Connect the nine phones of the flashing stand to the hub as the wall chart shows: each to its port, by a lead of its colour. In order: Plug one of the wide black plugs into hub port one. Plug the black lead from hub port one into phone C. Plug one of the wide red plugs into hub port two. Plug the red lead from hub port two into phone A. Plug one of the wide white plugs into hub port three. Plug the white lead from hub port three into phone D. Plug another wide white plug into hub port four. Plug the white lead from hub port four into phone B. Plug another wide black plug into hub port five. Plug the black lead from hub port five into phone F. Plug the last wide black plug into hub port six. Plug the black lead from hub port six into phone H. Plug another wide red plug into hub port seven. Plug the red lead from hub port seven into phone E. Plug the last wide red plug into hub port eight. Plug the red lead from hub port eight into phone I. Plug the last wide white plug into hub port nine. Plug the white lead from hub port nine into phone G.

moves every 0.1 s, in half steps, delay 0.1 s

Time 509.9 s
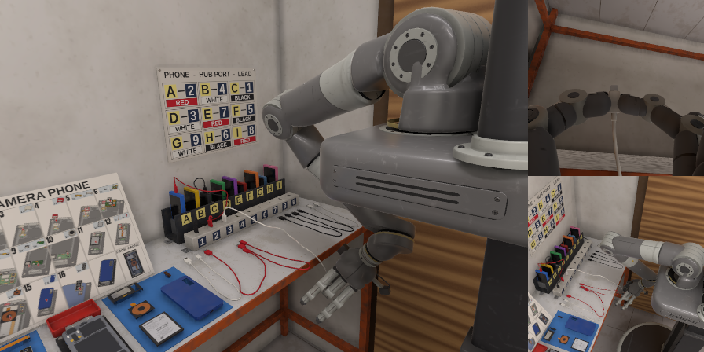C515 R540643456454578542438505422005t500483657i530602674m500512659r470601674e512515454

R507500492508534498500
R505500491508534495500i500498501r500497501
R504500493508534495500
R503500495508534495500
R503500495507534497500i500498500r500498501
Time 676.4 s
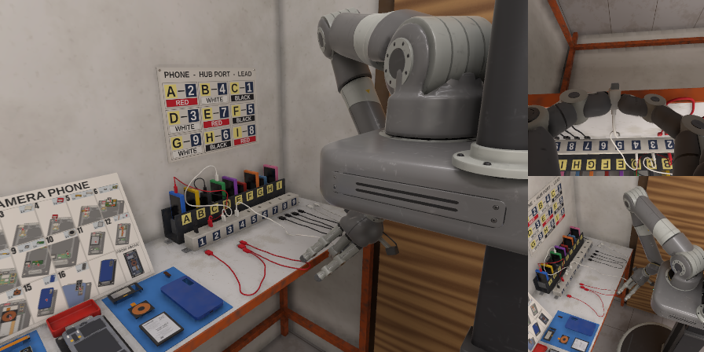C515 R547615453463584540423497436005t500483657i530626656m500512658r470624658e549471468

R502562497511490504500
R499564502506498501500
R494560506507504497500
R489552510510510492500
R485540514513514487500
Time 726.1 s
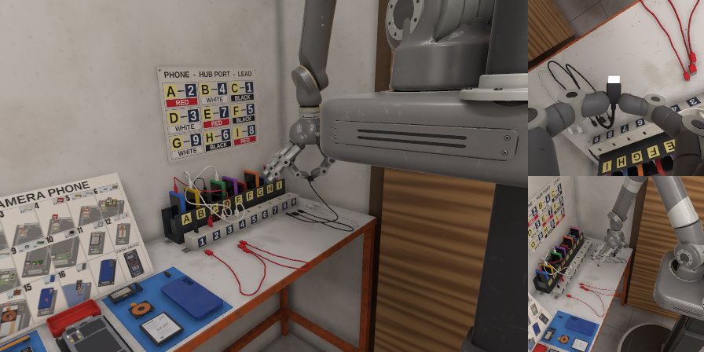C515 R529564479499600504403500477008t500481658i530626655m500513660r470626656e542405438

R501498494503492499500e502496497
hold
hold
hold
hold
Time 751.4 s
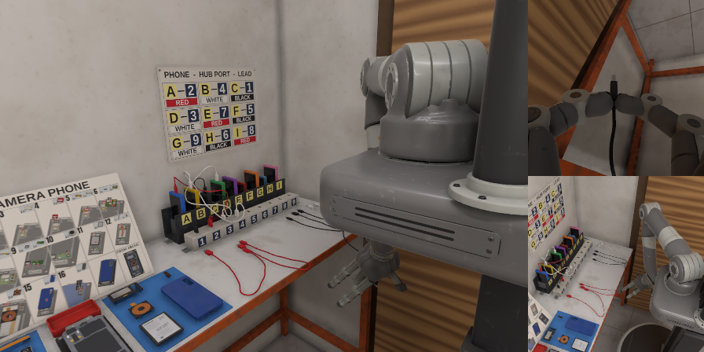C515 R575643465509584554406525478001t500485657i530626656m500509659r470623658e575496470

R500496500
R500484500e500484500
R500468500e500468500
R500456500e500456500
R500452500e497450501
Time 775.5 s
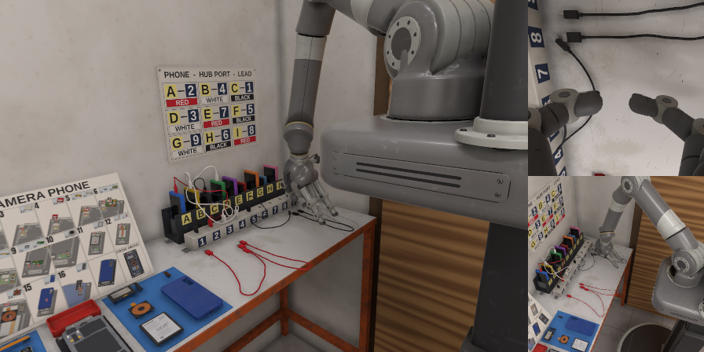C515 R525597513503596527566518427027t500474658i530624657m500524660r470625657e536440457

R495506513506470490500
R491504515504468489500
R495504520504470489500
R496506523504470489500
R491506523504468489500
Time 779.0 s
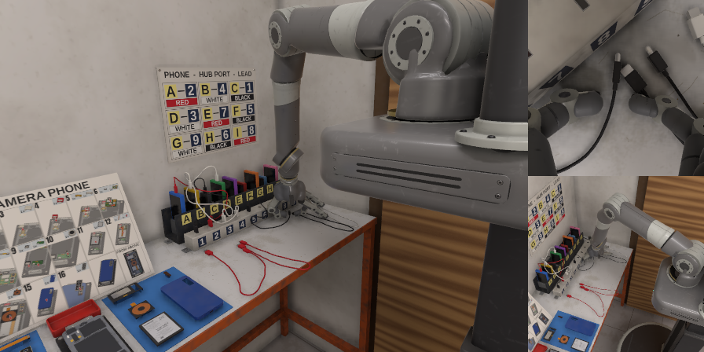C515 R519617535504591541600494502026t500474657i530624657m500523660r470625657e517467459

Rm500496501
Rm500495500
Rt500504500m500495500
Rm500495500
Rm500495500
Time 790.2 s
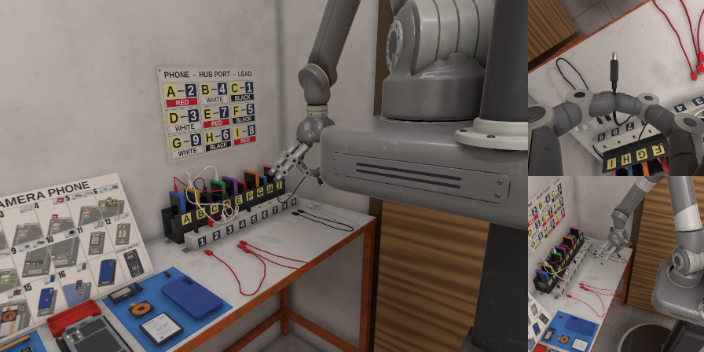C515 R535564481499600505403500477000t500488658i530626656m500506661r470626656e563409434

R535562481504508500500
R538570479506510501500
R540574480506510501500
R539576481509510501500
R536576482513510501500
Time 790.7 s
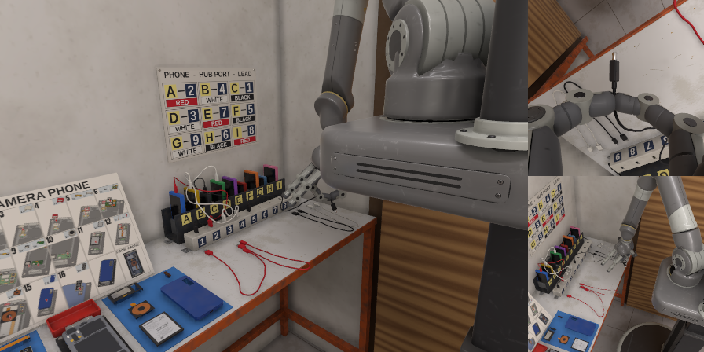C515 R545583476498600509401500485000t500488658i530626656m500506661r470626656e557417443

R531576484516508500500e398568537
R530574490518506501500e410580537
R530570492522504502500e423590538
R523560493523498504500e450588537
R519550495522492506500
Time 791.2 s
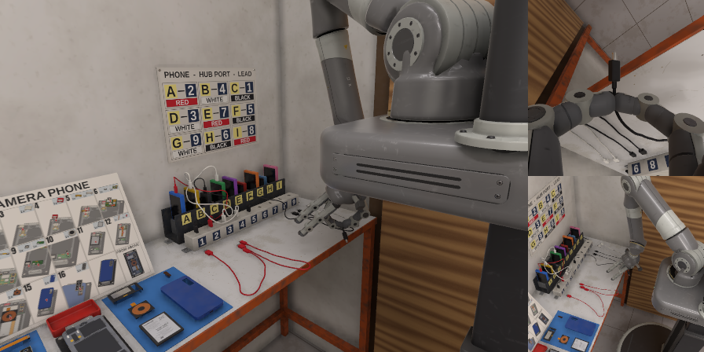C515 R553603473497597525400499491000t500488658i530626656m500506661r470626656e535437455

R512538496520486510500
R507528497519480511500
R504522498518476513500
R504518498520474514500
R504518498522474513500
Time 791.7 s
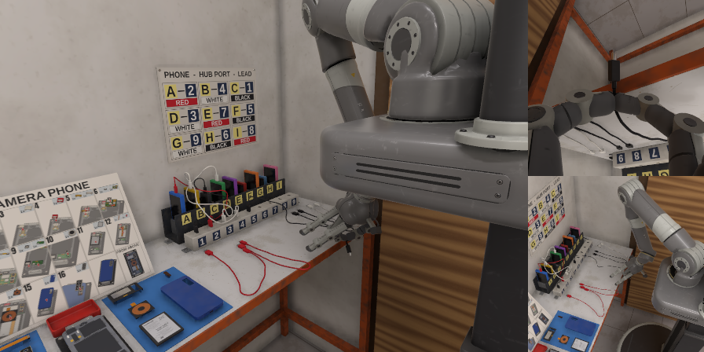C515 R555612472481590539404492474000t500488658i530626656m500506661r470626656e538456464

R501518498522474513500
R500518500522474513500
R501518498523476512500
R503518499525476513500
R501518498525476513500
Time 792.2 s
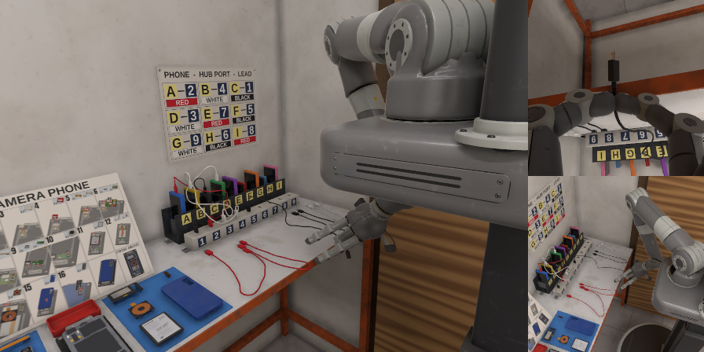C515 R555617472461578550414489449000t500488658i530626656m500506661r470626656e552472470

R500522500523480512500
R499528502523482509500
R495538504517486506500
R491546507511492504500
R490548508507496504500
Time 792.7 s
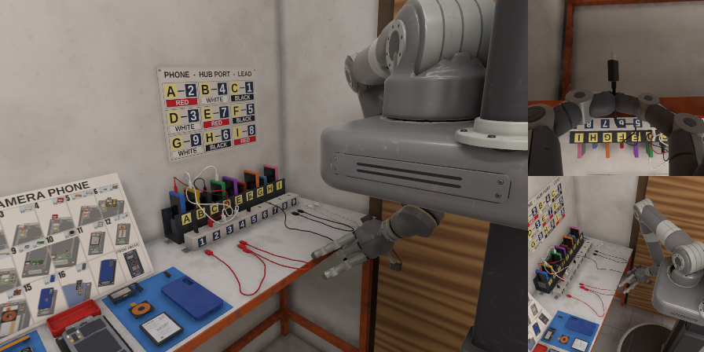C515 R554625473446564555425494434000t500488658i530626656m500506661r470626656e566491471

R492546509
R492538509r500495505
R492526509r500493507
Rr500491509
Rr500491509
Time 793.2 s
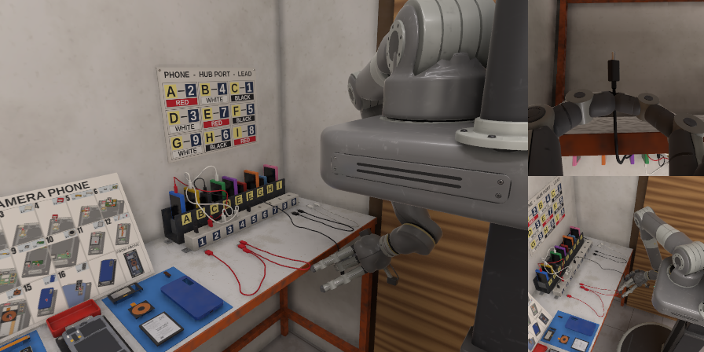C515 R552634474442561555428493431000t500488658i530626656m500506661r470631650e568502470

hold
Rr500493507
hold
Rr500494506
Rr500495505
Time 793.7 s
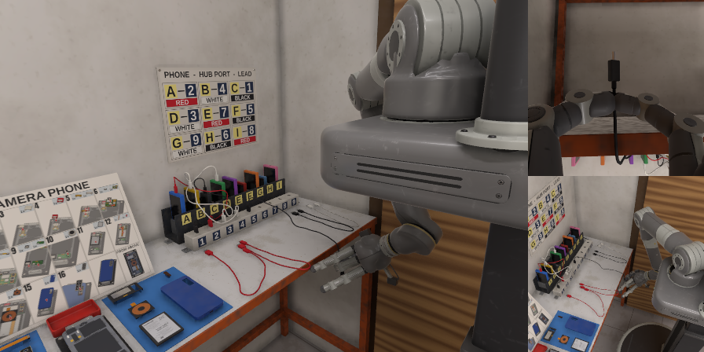C515 R552634474442561554428493431000t500488658i530626656m500506661r470630651e568502470

Rr500496504
hold
R497502505r500498502
Rt500494500i500499501m500510499r500496504
Rt500484499m500522498r500495505
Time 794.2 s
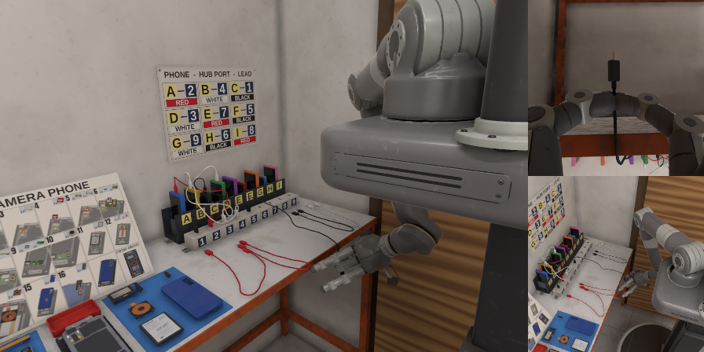C515 R552634474442561554428494431000t500488658i530626656m500506661r470631651e568502470

Rt500477501m500528498r500494506
Rt500482502m500519500r500494506
Rt500492501m500506501r500493507
Rt500499500m500498501r500493507
Rt500502499r500492507
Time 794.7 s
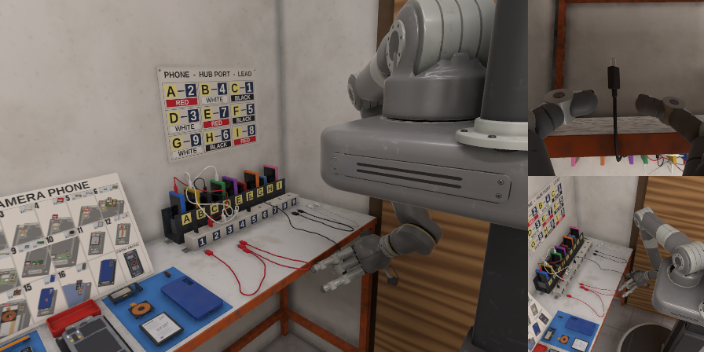C515 R552634474442561554428493431038t500468659i530625656m500530659r470630652e568503470

Rr500492507
Rr500491508
hold
Rr500491507
Rr500491507
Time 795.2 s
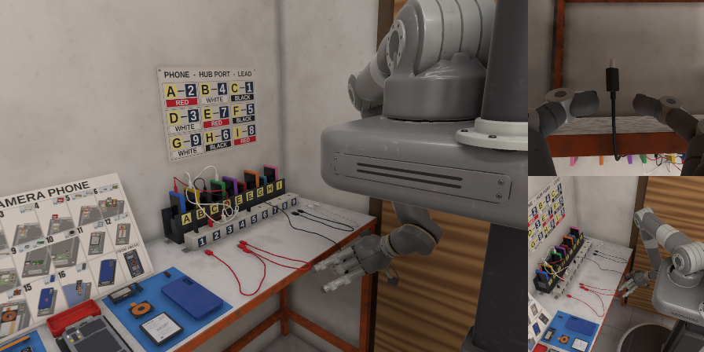C515 R552634473442561554429493430034t500470658i530625656m500528660r470627655e568503469

Rr500490507
Rr500490507
Rr500492505
Rr500490507
R500500507t500501500m500498500r500497504
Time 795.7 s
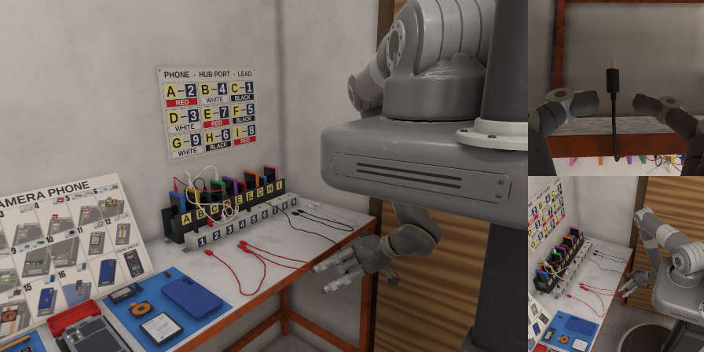C515 R552635473442561554429494430034t500470658i530625656m500528660r470625656e568503469

R505500503t500505498i500495504m500491497
R509500496498506496500t500511496i500493506m500483493r500495504
R514498488496500495500t500514494i500493506m500479490r500493506
R516496489495492492500t500511496i500492506m500486494r500489509
R513496494497482489500t500495503i500505496m500511506r500505496
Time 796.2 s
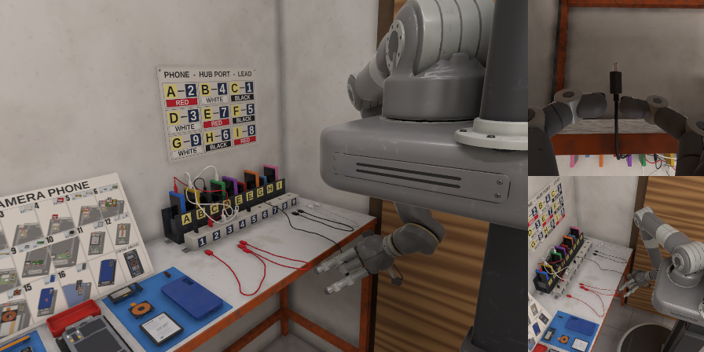C515 R555635472443563553429496430006t500481654i530619662m500510652r470617664e568503470

R508496498496474488500i500507494r500511491
R507496500494472487500r500512490
R509496501496472488500r500505495
R507496500497472489500r500501499
R507498500496474491500
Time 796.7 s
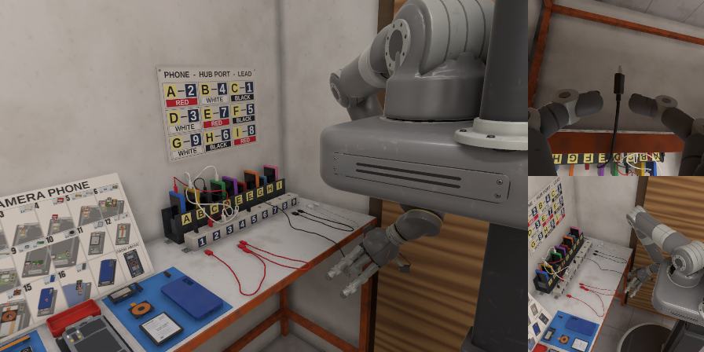C515 R558634471440571536449500414026t500474658i530624657m500524660r470624657e557499470

R504498500497480493500
R503498499498488496500
hold
hold
hold
R498500499497500493500
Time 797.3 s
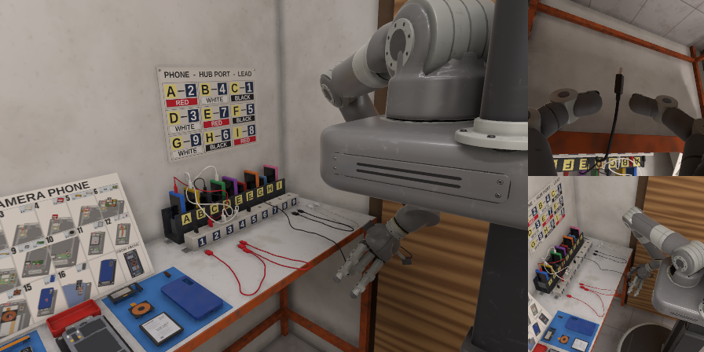C515 R558633471439574526461500408027t500473658i530624657m500524660r470625657e551499470

R497500501493498489500
R495502501490496482500
R493504500485496475500
R492502502481496473500
R493502500483496474500e405490471
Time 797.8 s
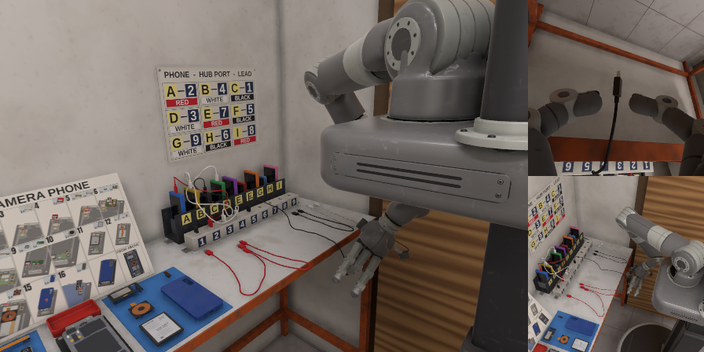C515 R558634471449584519463497407027t500473658i530624657m500524660r470625657e537495468

R495502501487496478500
R495500501490498485500
hold
R500500500499500497500
hold
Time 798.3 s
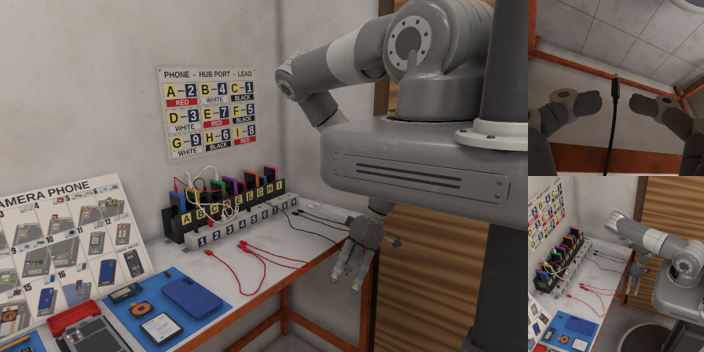C515 R557634471463592508464493407027t500473658i530624657m500524660r470625657e521493463

hold
R498504499500496500500
R497508501499492502500
R495512501499492502500
R492512502499492502500
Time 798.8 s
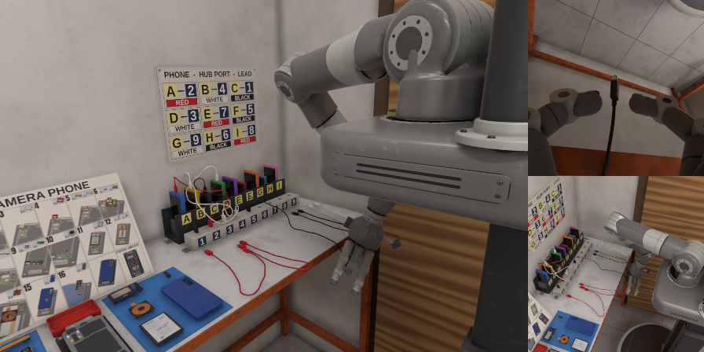C515 R556635470462592506467493406027t500473658i530624657m500524660r470625657e521494462

R493508500501492503500
R495504501
hold
hold
hold
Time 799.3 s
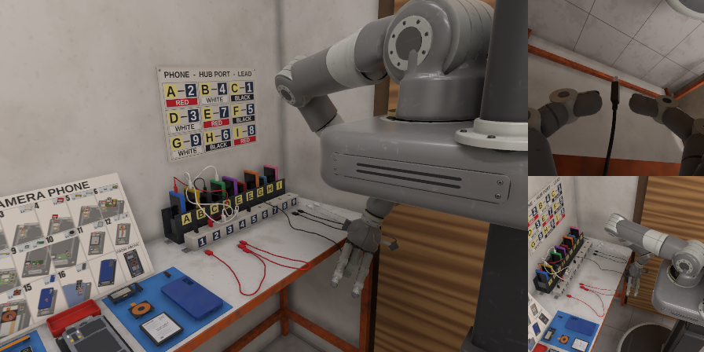C515 R555637471461592505472493404027t500473658i530624657m500524660r470625657e521496462

Rt500506500m500495500
hold
Rt500506500m500495500
Rt500504500m500495500
Rt500503500m500495500
Rt500503500m500495500
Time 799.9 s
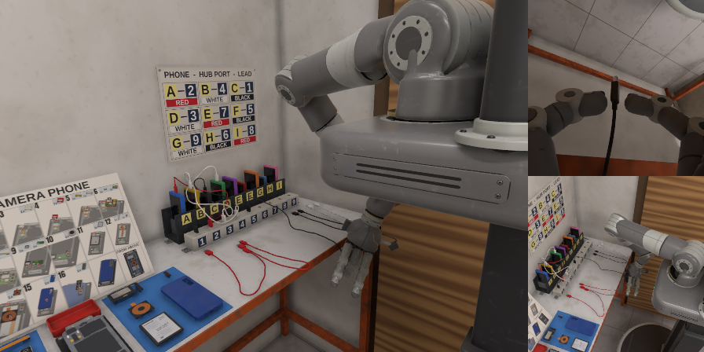C515 R555637471461592505472493404016t500479658i530624657m500519660r470625657e521496462

Rt500503500m500495500
Rt500504500m500495500
Rt500504499m500495500
Rt500505499m500495500
Rt500504497i500497502m500493496r500497502
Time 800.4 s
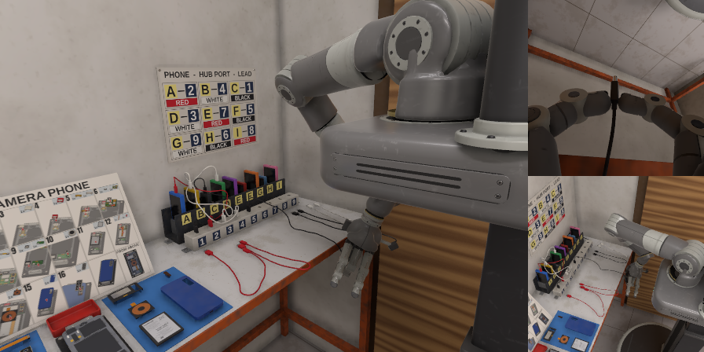C515 R555637471461592505472493404006t500483659i530624657m500512660r470625657e521496462

Rt500508494i500494505m500485490r500494505
Rt500512491i500493506m500479484r500493506
Rt500511493i500492506m500480486r500492506
Rt500512494i500492506m500479487r500492506
Ri500492506r500492506
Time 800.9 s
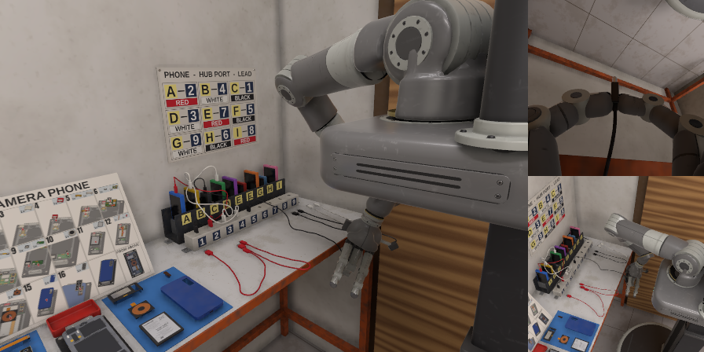C515 R555637471461592505472493404002t500485656i530618663m500510659r470618663e521496462

Ri500492505r500492505
Ri500492505r500492505
Ri500492505r500492505
Ri500512491r500512491
Ri500513491r500513491
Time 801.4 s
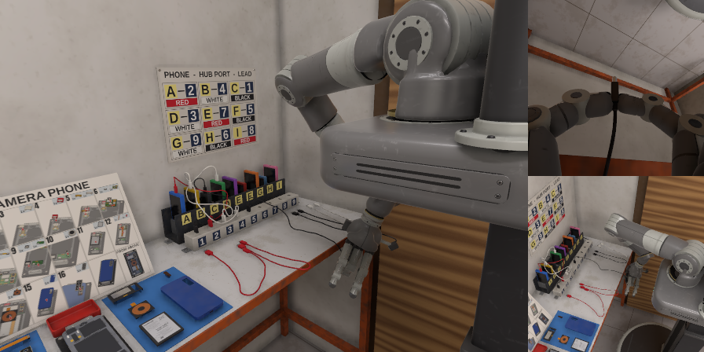C515 R555637471461592505472493404001t500485657i530606670m500510659r470606671e521496462

hold
Ri500508494r500510492
Ri500506495r500508493
Ri500506495r500507494
hold
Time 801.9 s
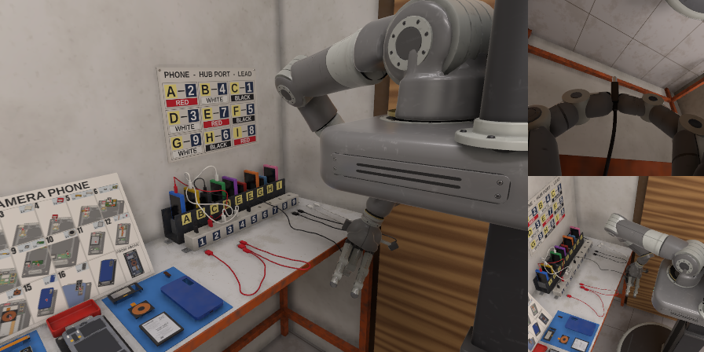C515 R555637471461592505472493404001t500485657i530621660m500510659r470622659e521496462

hold
hold
hold
R501500498 B501500500
R506500494 B503500500
R509500489 B506500500
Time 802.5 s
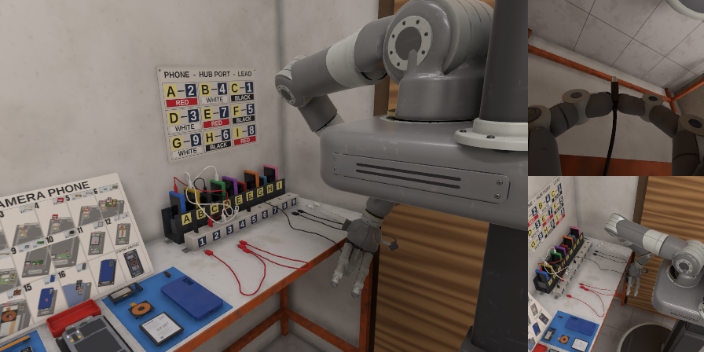C515 R555637471461592505472493404001t500485657i530624657m500510659r470626656e521496462

R513500487 B509500500
R515500486 B511500500
R516500484 B513500501
R517500482 B514500501
R517500483 B513500501
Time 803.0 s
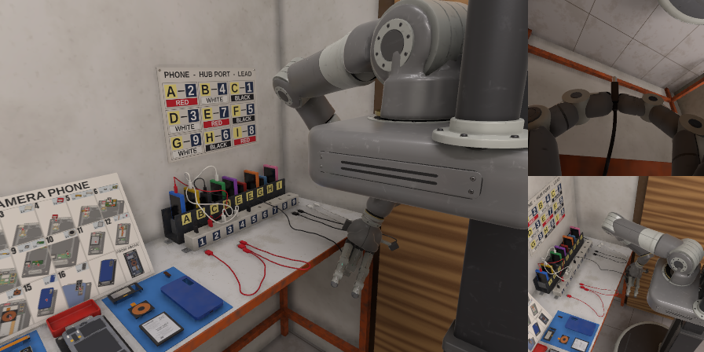C515 R555637471461592505472493404001t500485657i530624657m500510659r470626656e519497467

R517500483 B511500500
R515500486 B510500500
R511500490 B508500500
R506500494
hold
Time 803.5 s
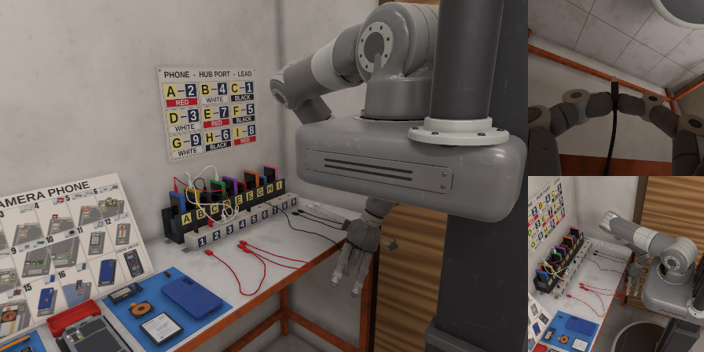C515 R554637471461592505472493404001t500485657i530624657m500510659r470626656e518498472

hold
hold
hold
R501494498
R502486497
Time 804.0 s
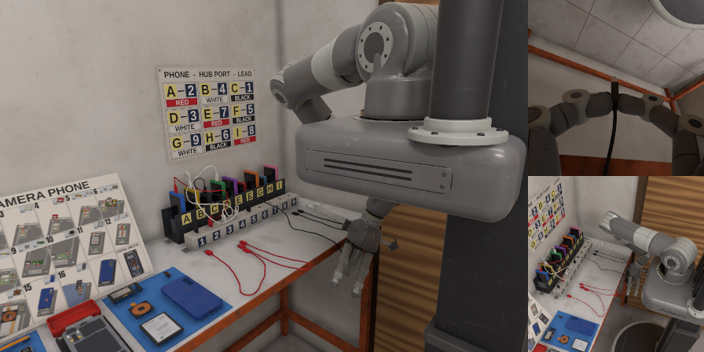C515 R555637471461592505472493404001t500485657i530624657m500510659r470626656e518498472

R502476497
R504466498
R504452498
R503440495
R502430497
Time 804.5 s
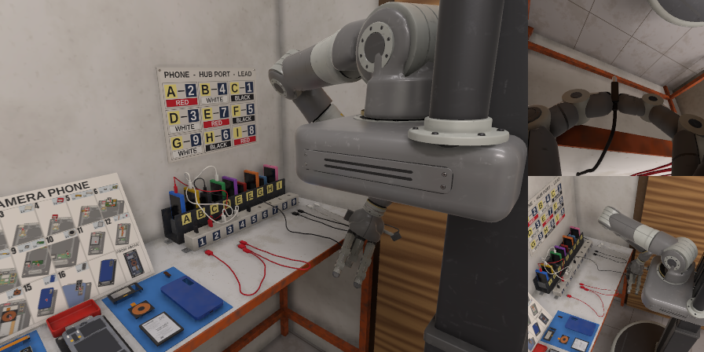C515 R556627470461592505472493404001t500485657i530624657m500510659r470626656e517492473

R501426498
R500432500e486448492
R500442500e485456491
R500460500
R500474500
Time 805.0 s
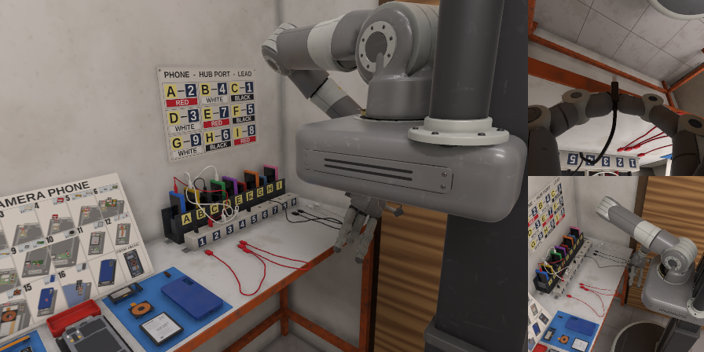C515 R556609469461592505472493404001t500485657i530624657m500510659r470626656e513476471

R502488501
hold
hold
hold
hold
R494492506
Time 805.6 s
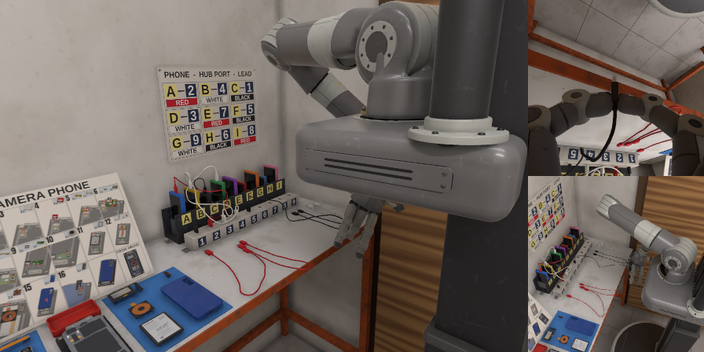C515 R556607469461592505472493404001t500485657i530624657m500510659r470626656e513474470

R488484512502500501500
R483472520502502501500
R475460529501502503500
R467448539502502504500
R464442544504502505500
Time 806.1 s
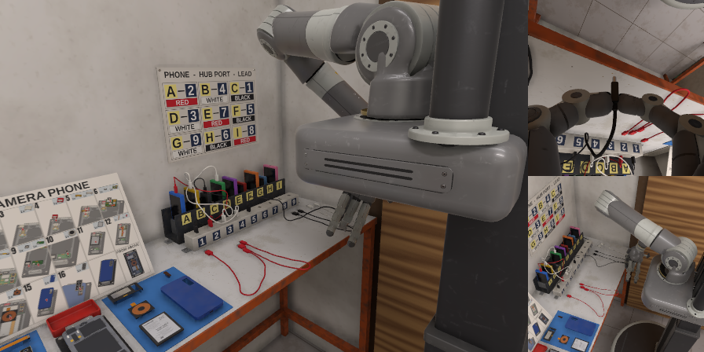C515 R551599475460591506471493405001t500485657i530624657m500510659r470626656e511467468

R461440546504502505500e480442472
R459442548502502504500e475448468
R455446552502502504500
R453452556504502505500
R449460558504502505500
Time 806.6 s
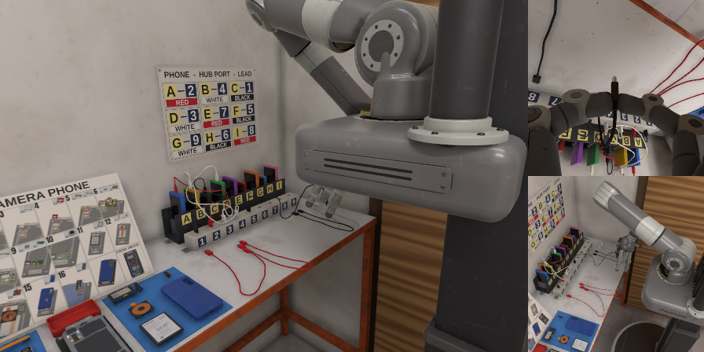C515 R539583489457590510469495405001t500485657i530624657m500510659r470626656e505451460

R445464560504502505500
R443466564505504503500e482478475
R444468562503504502500e483484478
R442468561504502505500e489486484
R444468562504502505500
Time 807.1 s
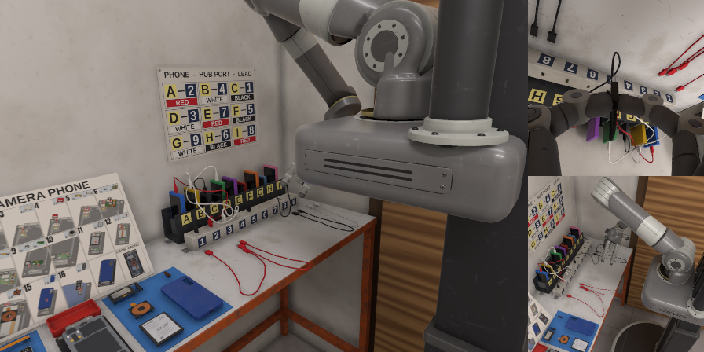C515 R524573506454588514466497406001t500485657i530624657m500510659r470626656e501443453

R444468562504502505500
R444468562504502505500
R451472554503502502500
R462476545503502502500
R472482532
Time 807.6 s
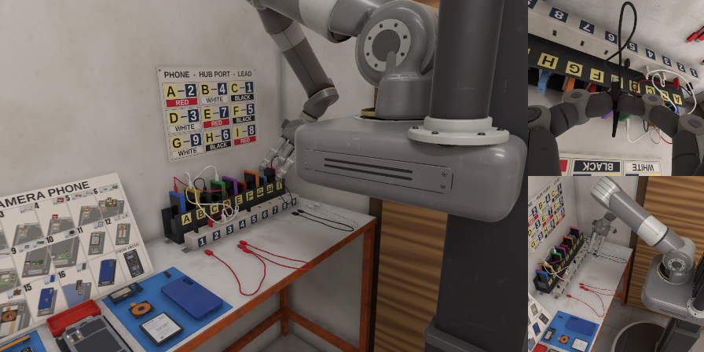C515 R509565522452586517465499406001t500485657i530624657m500510659r470626656e500440450

R483490520
R492496509502502501500
hold
R498498499502500501500
hold
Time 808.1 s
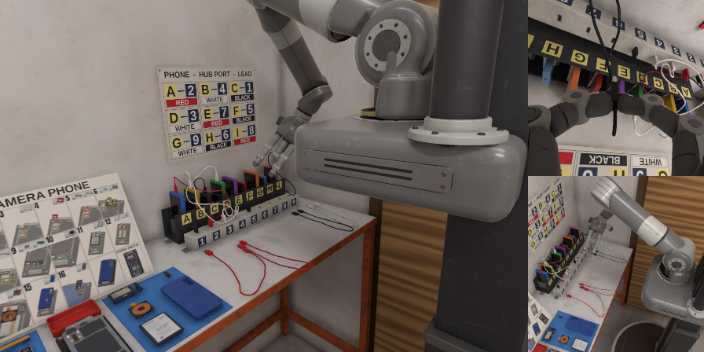C515 R506563526451585519463500407001t500485657i530624657m500510659r470626656e499440450

hold
hold
hold
hold
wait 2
R490500508500494500500e495512504
